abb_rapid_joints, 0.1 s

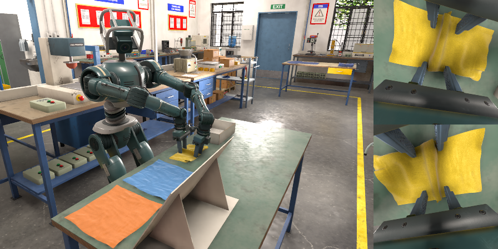R joints 88 7 -116 90 -98 63 -97, 423 19 15, 9 1 -100, 6 -100 0, 42. L joints 77 2 -100 48 96 -81 -132, 520 23 15, -20 -1 -98, -5 100 0, 42. Torso joints 400. Base. Camera 1122 -1070 621, -50 80 -33, 85 53 1
T_ROB_R: MoveAbsJ [87.6,6.9,-115.6,90.1,-98.3,63.4,-96.6], vmax, fine, tool0;
T_ROB_R: g_MoveTo 41.9;
T_ROB_L: MoveAbsJ [77.3,2.3,-100.2,48.2,96.2,-81.4,-131.6], vmax, fine, tool0;
T_ROB_L: g_MoveTo 42.2;
Set_torso [399.7];
Set_base [0.0,0.0,0.0];

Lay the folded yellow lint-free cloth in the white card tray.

T_ROB_R: MoveAbsJ [87.3,6.8,-115.8,89.9,-98.5,63.2,-96.5], vmax, fine, tool0;
T_ROB_R: g_MoveTo 34.9;
T_ROB_L: MoveAbsJ [77.2,2.3,-100.2,48.1,96.1,-81.3,-131.7], vmax, fine, tool0;
T_ROB_L: g_MoveTo 35.2;
Set_base [0.0,0.2,0.0];
